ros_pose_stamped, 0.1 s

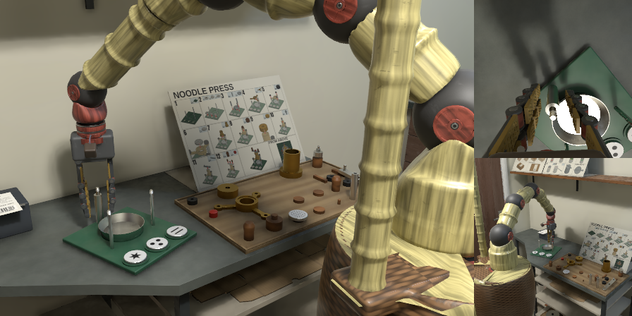R 638 435 862, 0 0 -100, -15 -99 0, 40. Base. Camera -429 566 1372, 85 -39 -35, -41 -91 1
pose: {position: {x: 0.6377, y: 0.4352, z: 0.8617}, orientation: {x: -0.997, y: 0.077, z: 0.001, w: 0.002}}
gripper: {position: 0.0401}
base: {forward: 0.0000, left: 0.0000, turn_left: 0.000}

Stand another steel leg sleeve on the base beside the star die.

pose: {position: {x: 0.6388, y: 0.4349, z: 0.8709}, orientation: {x: -0.997, y: 0.077, z: 0.002, w: 0.002}}
